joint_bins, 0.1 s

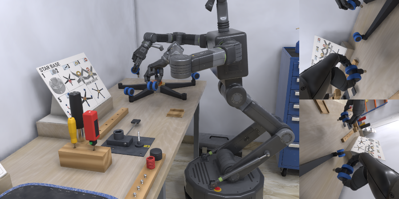R joints 95 54 -81 104 89 -52 -38, 555 -173 197, 47 -8 -88, 18 98 0, 41, tips 15 19 124, 24 74 125, 6 74 126, -10 43 56, -22 42 50. L joints 91 37 -83 131 43 -100 51, 447 124 168, 22 41 -88, -89 45 -2, 41, tips 14 -18 124, 24 -73 125, 7 -74 125, -10 -43 56, -22 -41 51. Torso joints 223. Base. Camera 423 1667 591, 3 -95 -32, -100 -2 -4

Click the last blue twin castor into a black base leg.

128 128 128 128 128 128 128 69 128 128 128 128 128 128 128 128 128 128 128 128 128 128 128 128 128 128 128 128 128 128 68 129 128 127 128 128 128 128 128 128 128 128 128 128 128 128 128 128 110 130
